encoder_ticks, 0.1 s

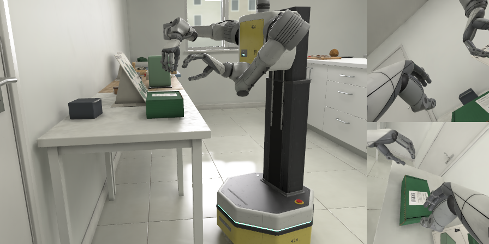R joints 77 61 -73 139 56 -65 62, 527 -64 991, 0 0 -100, 77 64 0, 27, tips 15 29 134, 25 72 135, 7 72 136, -11 73 131. L joints 66 69 -114 133 -60 -87 127, 539 174 992, 88 -23 -42, -41 10 -91, 42, tips 14 -22 135, 25 -80 136, 6 -80 135, -11 -81 132. Torso joints 669. Base. Camera 1018 1391 1096, -34 -91 -24, -94 35 -3
2927,2740,1218,3625,2690,1307,2757,27,15,29,134,25,72,135,7,72,136,-11,73,131,2798,2828,750,3560,1367,1053,3494,42,14,-22,135,25,-80,136,6,-80,135,-11,-81,132,669,0,0,2048

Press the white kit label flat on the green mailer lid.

done
